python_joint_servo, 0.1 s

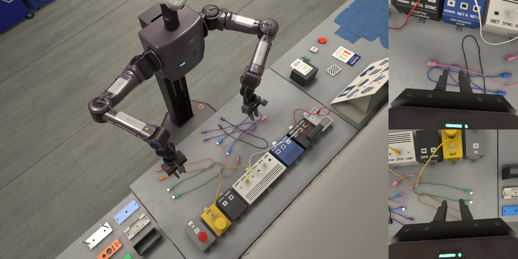R joints 125 71 -128 99 -70 4 -64, 516 -412 212, 25 0 -97, 0 -100 0, 30. L joints 83 34 -96 100 -74 -25 -20, 521 113 108, 32 1 -95, 9 -100 2, 26. Torso joints 759. Base. Camera 946 -539 1438, -40 24 -88, 67 74 -10
right.servo_j([2.186, 1.232, -2.240, 1.723, -1.228, 0.068, -1.111])
right.gripper.move(0.030)
left.servo_j([1.456, 0.590, -1.684, 1.752, -1.283, -0.431, -0.356])
left.gripper.move(0.026)
torso.move(0.759)
base.move(0.000, 0.000, 0.000)

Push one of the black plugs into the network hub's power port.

right.servo_j([2.183, 1.233, -2.241, 1.724, -1.225, 0.066, -1.111])
left.servo_j([1.528, 0.483, -1.775, 1.702, -1.314, -0.166, -0.239])
torso.move(0.761)
